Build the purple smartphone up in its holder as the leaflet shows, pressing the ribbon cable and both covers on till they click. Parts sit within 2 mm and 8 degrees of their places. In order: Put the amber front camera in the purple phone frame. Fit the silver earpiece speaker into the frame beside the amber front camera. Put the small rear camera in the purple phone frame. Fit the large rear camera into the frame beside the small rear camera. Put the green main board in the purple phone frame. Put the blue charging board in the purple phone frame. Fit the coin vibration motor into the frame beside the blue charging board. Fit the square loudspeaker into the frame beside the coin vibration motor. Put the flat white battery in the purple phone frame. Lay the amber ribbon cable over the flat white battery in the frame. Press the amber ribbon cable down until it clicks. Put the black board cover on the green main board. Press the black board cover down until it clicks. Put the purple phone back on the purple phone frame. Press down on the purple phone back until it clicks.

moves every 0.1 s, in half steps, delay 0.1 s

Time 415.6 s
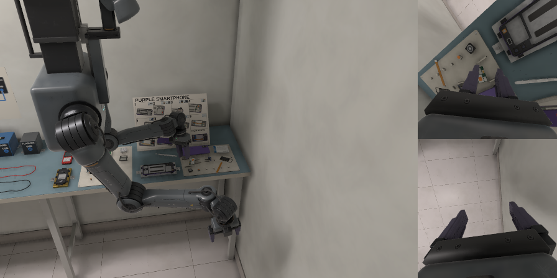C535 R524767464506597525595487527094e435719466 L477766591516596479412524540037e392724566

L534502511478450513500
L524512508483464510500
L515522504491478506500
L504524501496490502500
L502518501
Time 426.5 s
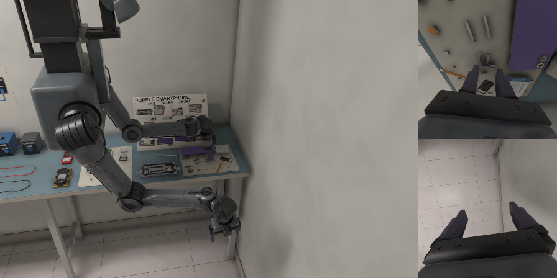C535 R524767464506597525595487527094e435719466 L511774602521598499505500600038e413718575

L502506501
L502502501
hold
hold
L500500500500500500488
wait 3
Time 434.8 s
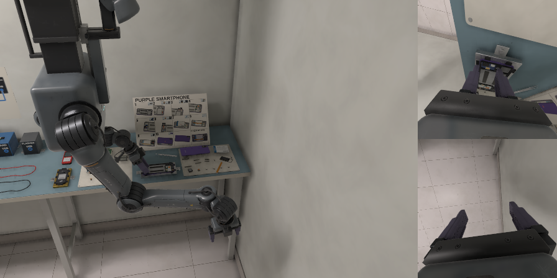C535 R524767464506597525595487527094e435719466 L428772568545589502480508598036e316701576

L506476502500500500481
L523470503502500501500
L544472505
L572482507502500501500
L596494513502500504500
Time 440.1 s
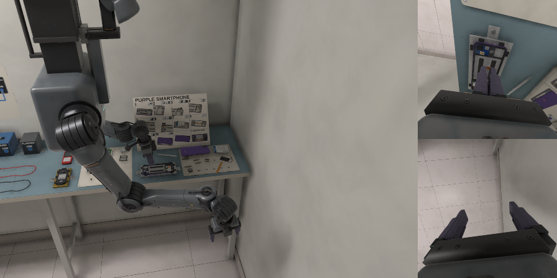C535 R524767464505597525595487527094e435719466 L432767574516599503480500598009e340715595

L480528500500500503500
L493522500
L500512500
hold
L500502500
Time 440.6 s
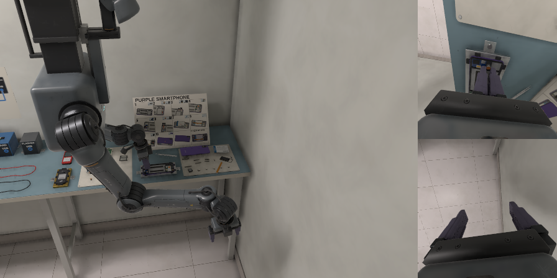C535 R524767464506597525595487527094e435719466 L428772574514599503480500598009e335713590

hold
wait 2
L502504501499500504500
L502508501498500506500
L502506501499500504500
hold
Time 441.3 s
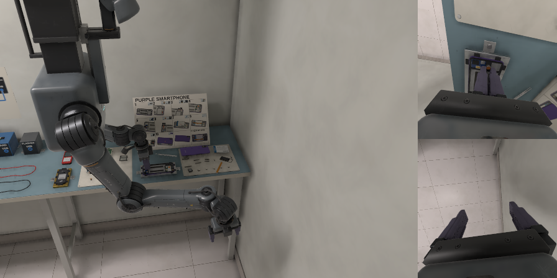C535 R524767464506597525595487527094e435719466 L428774574511599502480500598009e336714588

L499502502
L501502498
L502502497
hold
hold
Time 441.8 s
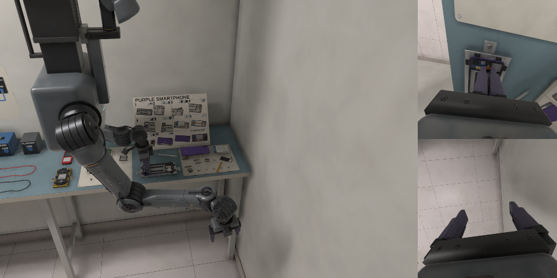C535 R524767464506597525595487527094e435719466 L428774574511599503480499598009e336714589

hold
hold
hold
hold
L500500500500500500507
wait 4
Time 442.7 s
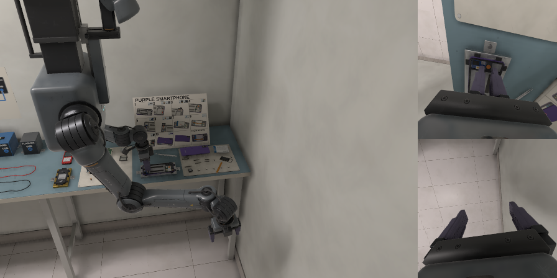C535 R524767464506597525595487527094e435719466 L428774574511599503480499598016e336714589

hold
L500488500
L504474501500500500514
L520466503500498497500
L539466502501494496500
L566478500503490492500
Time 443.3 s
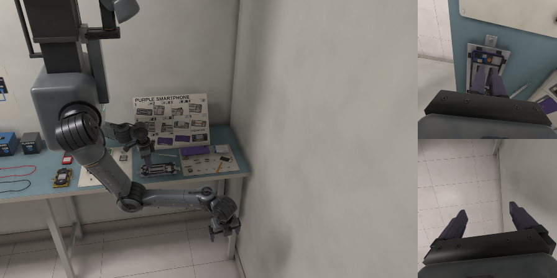C535 R524767464506597525595487527094e435719466 L433767574512599503478500597016e341715596

L592490505506488489500
L609496505505486486500
L619498502506484485500
L623498503505484484500
L622496505505486484500
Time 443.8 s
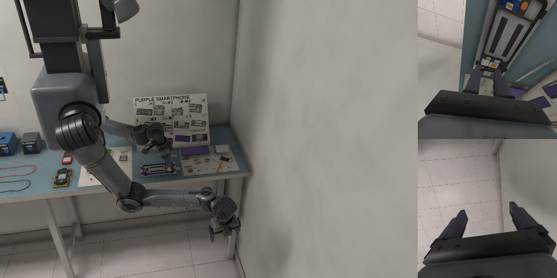C535 R524767464506597525595487527094e435719466 L463766575524596511464498593030e367722598

L609498502504486485500
L592502505502488487500
L563512503502492491500
L537522501502496494500
L514520501
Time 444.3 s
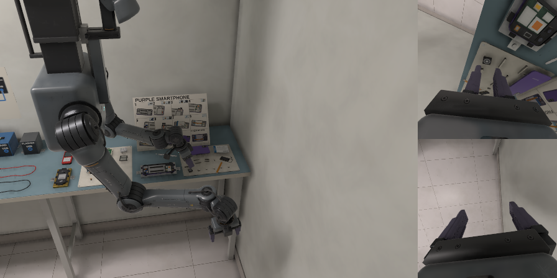C535 R524767464506597525595487527094e435719466 L485768575532593517455499589030e383724593

L503512500
L500506500498500499500
hold
hold
hold
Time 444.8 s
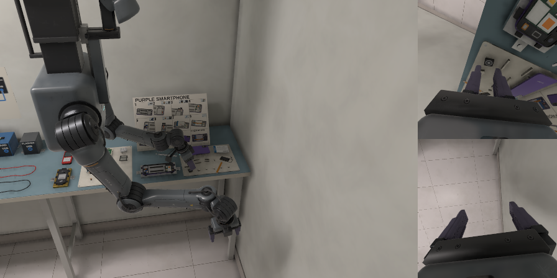C535 R524767464506597525595487527094e435719466 L485770575533593516455500589030e383724591

hold
L498506499
L497514500e498502486
L498518499
L500518497
L500514500
L500508503
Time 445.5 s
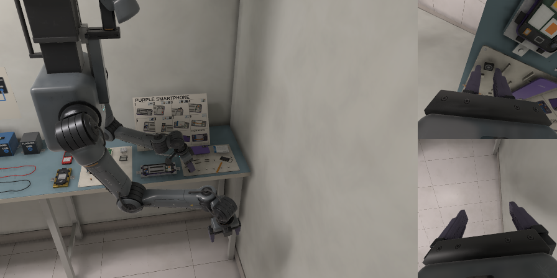C535 R524767463506597525595487527094e435719466 L485774575533593516455500589030e382725587

hold
hold
L500500500500500500488
hold
hold
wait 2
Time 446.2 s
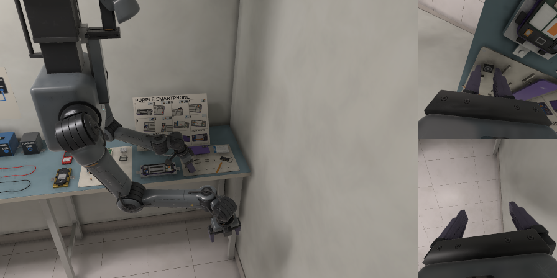C535 R524767464506597525595487527094e435719466 L485775575533593516455500589021e381725587

hold
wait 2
L500488500
L498476499
L490466500499502502500
L476462502500504503500
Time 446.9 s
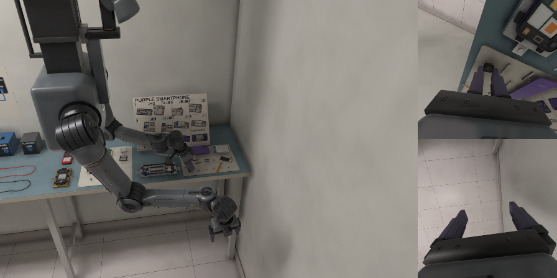C535 R524767464506597525595487527094e435719466 L485771575533593516455500589020e382724590

L453472502499506504500
L429488504498508509500
L406498501497510510500
L393502502496514512500
L386502504496514512500
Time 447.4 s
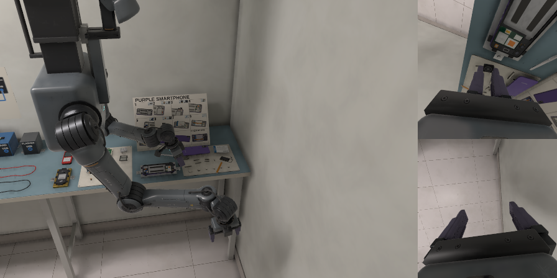C535 R524767464506597525595487527094e435719466 L466766576528595512463499593020e365722597

L386502504496514512500
L388502505496514512500
L392502503496514512500
L408504503497512510500
L428510503497510508500
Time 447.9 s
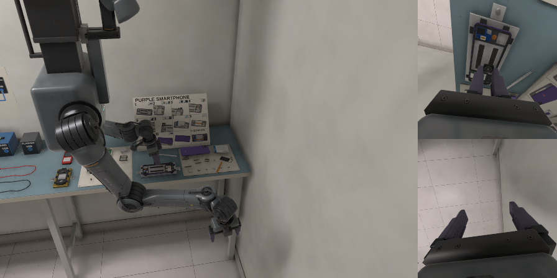C535 R524767464505597525595487527094e435719466 L435766577518598505476500597020e338714592

L454520501
L476526499500502503500
L492522501
L500512503
hold
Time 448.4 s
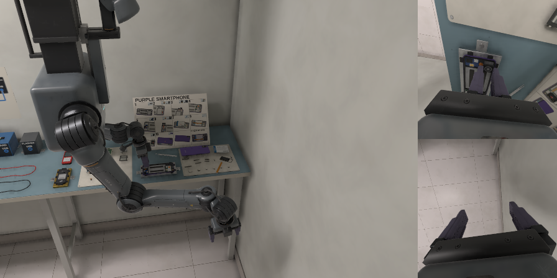C535 R524767464506597525595487527094e435719466 L426771578515599503480500598020e330712583

L500502500
hold
hold
hold
hold
Le510506497
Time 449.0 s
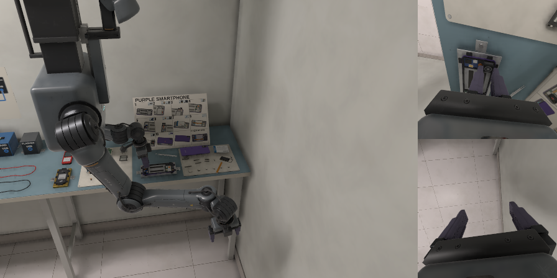C535 R524767464506597525595487527094e435719466 L426772578515599503480500598020e330712582

Le517510500
Le525514504
Le521512509
Le522512514
Le524514515
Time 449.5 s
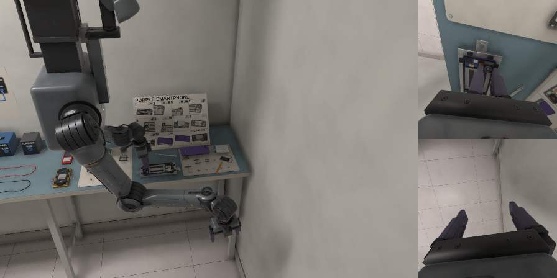C535 R524767464506597525595487527094e435719466 L426772578515599503480500598020e335714583

Le525514514
L504500498497500500500e520512487
L507500498491500498500e507508405
L503504500486500499500
L496508499483500500500
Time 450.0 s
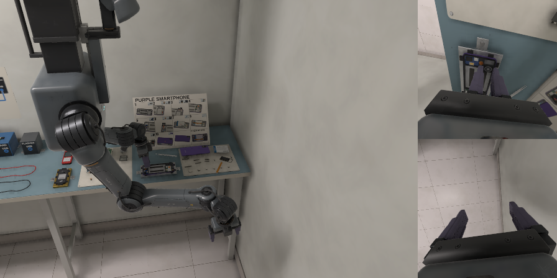C535 R524767463506597525595487527094e435719466 L427772577516599496480507598020e339716566

L495506504487500500500
L496504502
L499502504
L499504502
hold
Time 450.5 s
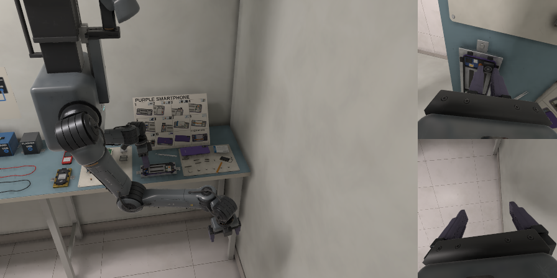C535 R524767464506597525595487527094e435719466 L427773578516598491480512597020e343715552

L502500501
hold
hold
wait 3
L500500500500500500507
hold
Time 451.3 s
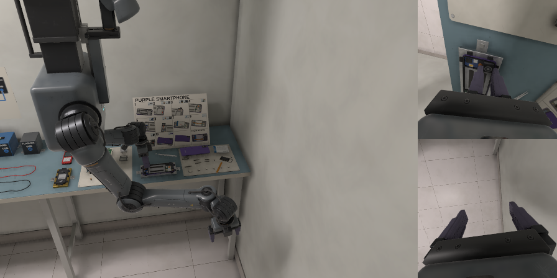C535 R524767464506597525595487527094e435719466 L427773578516598491480512597020e343715552

hold
hold
hold
hold
L503488502501500498500
L508476503501500498540
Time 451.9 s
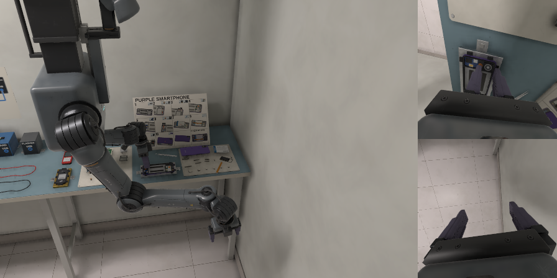C535 R524767463506597525595487527094e435719466 L427772578516598491480512597027e342716554

L517470510501500498540
L537470518501502498540
L564480528502502497540
L588492539502502494534
L602498545503502492500
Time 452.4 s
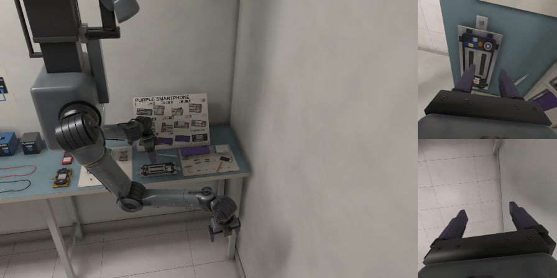C535 R524767464506597525595487527094e435719466 L441766585519598493481510598067e350721574

L608500547503502492500
L607500551505502494500
L607498551506502492500
L607498551506502492500
L608498549506502492500
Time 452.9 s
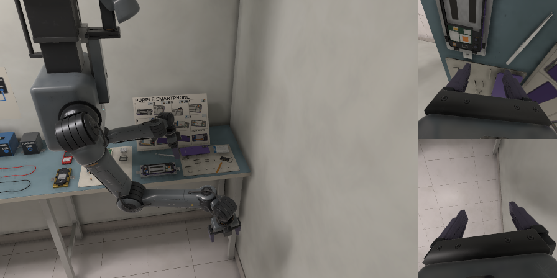C535 R524767464506597525595487527094e435719466 L471766598525597497484508598072e380725570

L610498551506504492500
L608498549506504492500
L608498549506502492500e612468485
L609500552507500490500e610460491
L609500552507502490500e602456505
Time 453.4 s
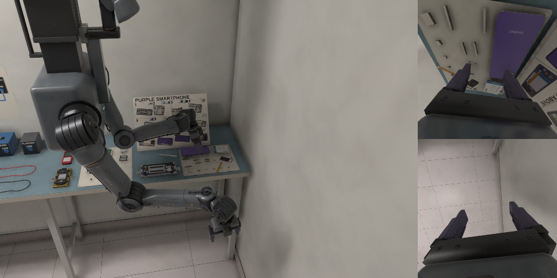C535 R524767464506597525595487527094e435719466 L501766612532595500487504599072e411718566

L605500550506502492500e591452519
L596498545508502493500e581452526
L583502540506502495500
L555514530504500495500
L531522519
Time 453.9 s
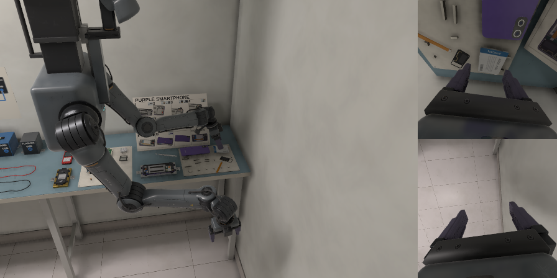C535 R524767464506597525595487527094e435719466 L526767622537593503489501599072e432706573

L511522508
L502514504
hold
L499502502
hold
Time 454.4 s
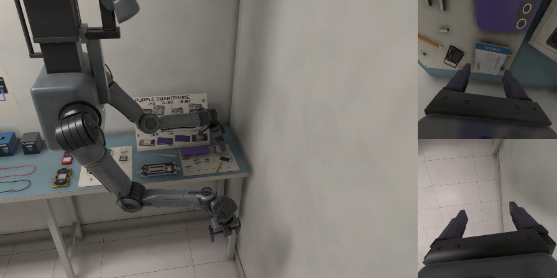C535 R524767464506597525595487527094e435719466 L527770624538593504489500599072e433704574

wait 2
L500506500501500498500
L500512500501500496500
L498516499501500496500
L500518500501500496500
L502514501
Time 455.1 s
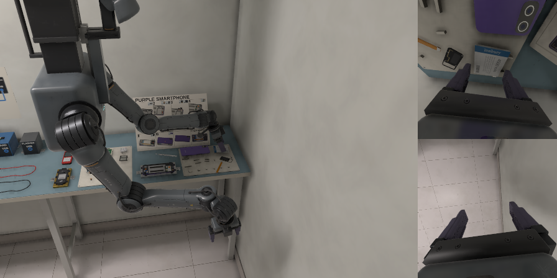C535 R524767464506597525595487527094e435719466 L527773624540591505489500599072e432705573

L500508500
L500504500
hold
hold
L499498502500500500487
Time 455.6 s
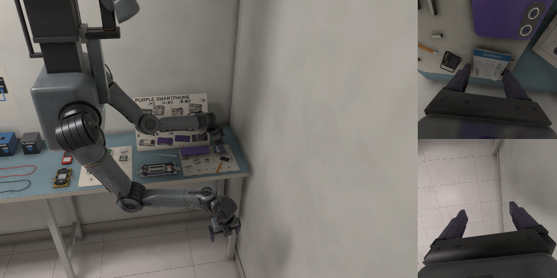C535 R524767464506597525595487527094e435719466 L527775624541591505489500599072e432705573

hold
L500500500
hold
hold
hold
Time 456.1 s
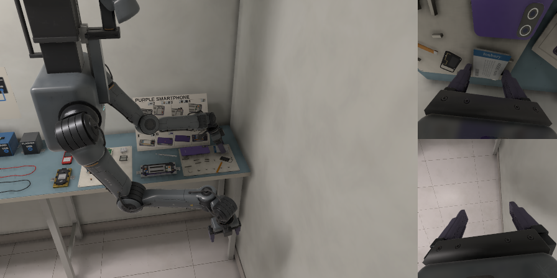C535 R524767464506597525595487527094e435719466 L527774624541591505489500599063e432705573

hold
hold
Le494504505
Le482514514
Le474520521
Le473522525
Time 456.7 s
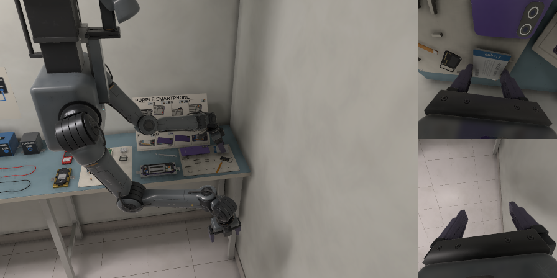C535 R524767464506597525595487527094e435719466 L527774624541591505489500599063e429708576

Le474518528
Le477514530
Le479512531
L500498500e483508530
L500488500e489504514
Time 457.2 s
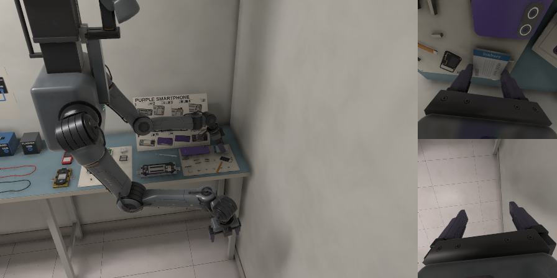C535 R524767464506597525595487527094e435719466 L527774624541591505489500599063e423712584

L498474499
L490462493
L475462483
L453476472499498502500
L433490462
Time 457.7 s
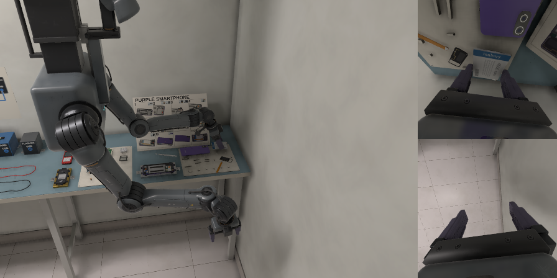C535 R524767464506597525595487527094e435719466 L521766620541591505488500599063e416716580

L415498453500498503500
L405502446499498504500
L402502443499496504500
L402500443
L402502443500498503500
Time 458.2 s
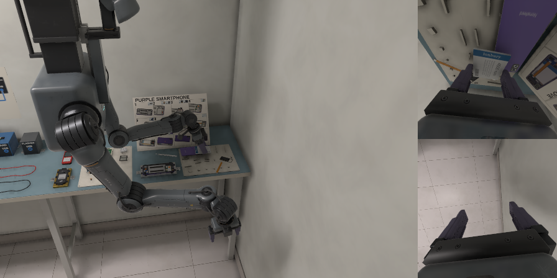C535 R524767464505597525595487527094e435719466 L496766606538592506486500599063e390725571

L401502445499496504500
L401502445
L402502443498498503500
L402502443498496503500
L404502445499496504500
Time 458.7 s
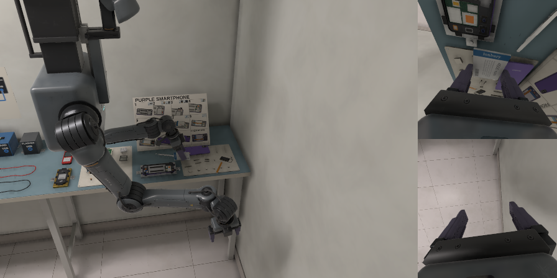C535 R524767463505597525595488527094e435719466 L468766590536593506482500598063e360724569

L401502445
L407502447500498503500
L421504452
L438510466499498502500
L460518477
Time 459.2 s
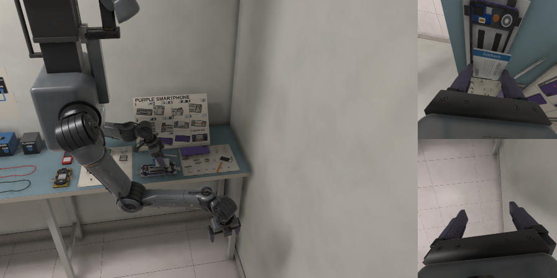C535 R524767464505597525595487527094e435719466 L444767577533594507480500598063e338715590

L479524484499500502500
L492520494
L500510500
hold
hold
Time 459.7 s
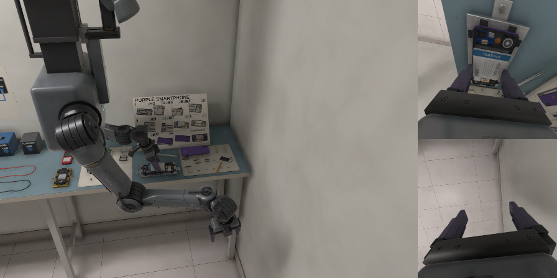C535 R524767464506597525595487527094e435719466 L442771575533594507480500598063e336714590

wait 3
L504502498497500498500
L503506500492500497500
L498508499e484498422
L497506500e495498476
Le499500502
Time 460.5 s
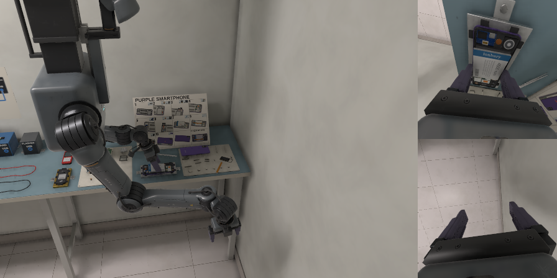C535 R524767463506597525595487527094e435719466 L442772575534594503480504598063e333714576

L500500503
L501500498
L502500501
hold
hold
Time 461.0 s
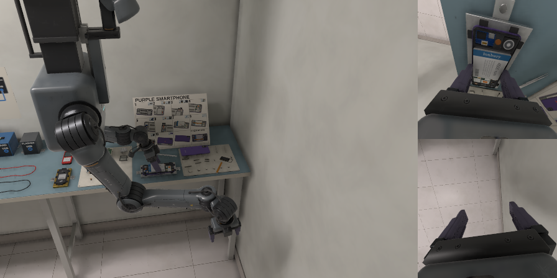C535 R524767464506597525595487527094e435719466 L442772576534594503480504598063e334714575

hold
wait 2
L500500500500500500510
L500500500500500500507
hold
hold
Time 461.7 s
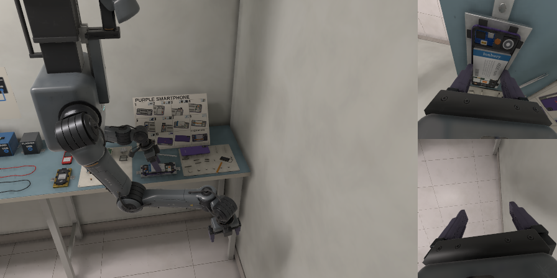C535 R524767464506597525595487527094e435719466 L442772576534594503480504598064e334714576

hold
hold
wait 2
L502490501
L504478501500498500460
L518472503500494500460
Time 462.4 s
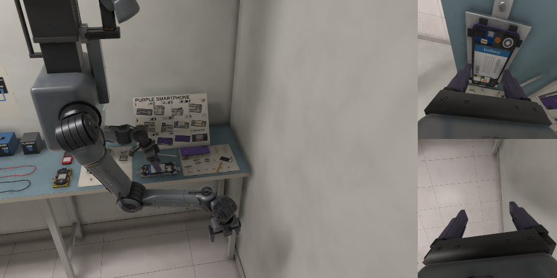C535 R524767463506597525595487527094e435719466 L442770576534594504479504598070e334714578

L532472507500488503460
L556480510499480504500
L578492516499472504500
L595500517499464504460
L605502517499460504469
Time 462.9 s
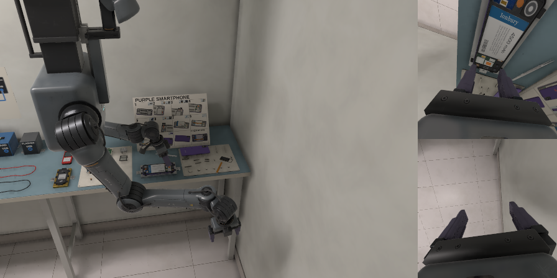C535 R524767463506597525595487527094e435719466 L460766579529595511458503591034e358721594

L610500521502458504500
L611498519503458502500
L610498521502460501500
L610498518502460501500
L610498518504458498500
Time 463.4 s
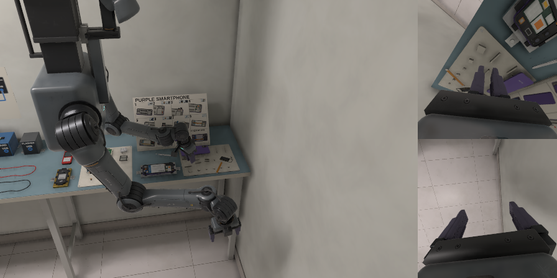C535 R524767464506597525595487527094e435719466 L490766584520595523425500567018e395721595

L610498521505460496500
L604498521505462496500
L597500518505464496500
L578504514505470496500
L560512510504478498500
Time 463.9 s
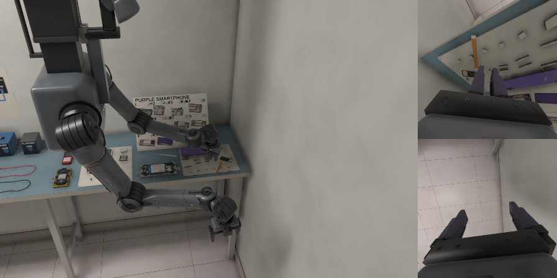C535 R524767464506597525595487527094e435719466 L518766589512594533407499536018e425710584

L535524507501488498500
L516530502501494498500
L503526500
L500514500
hold
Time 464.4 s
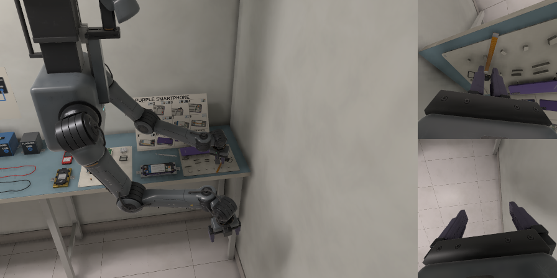C535 R524767463506597525595487527094e435719466 L523772590510593535405499530018e431706578

hold
hold
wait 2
L500506500497500500500
L500512500494500501500
L500518500
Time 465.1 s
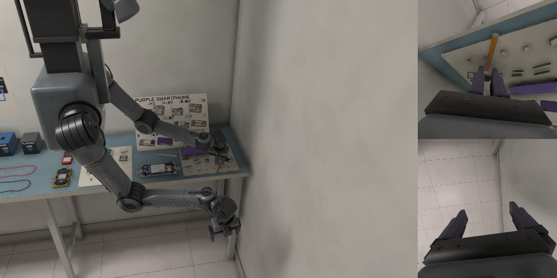C535 R524767464506597525595487527094e435719466 L523772590511593534405500530018e431706578

L500520500496500502500
L498516499
L501508498
L500504500
hold
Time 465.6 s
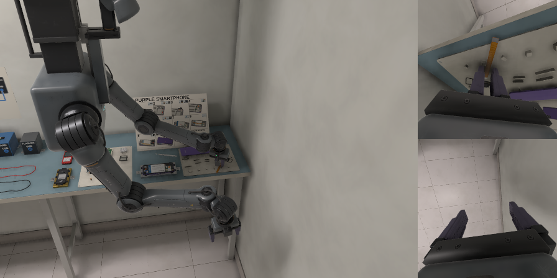C535 R524767464506597525595487527094e435719466 L523777590509594532405499530018e432706576

L500500500500500500491
hold
hold
hold
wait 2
L500488500
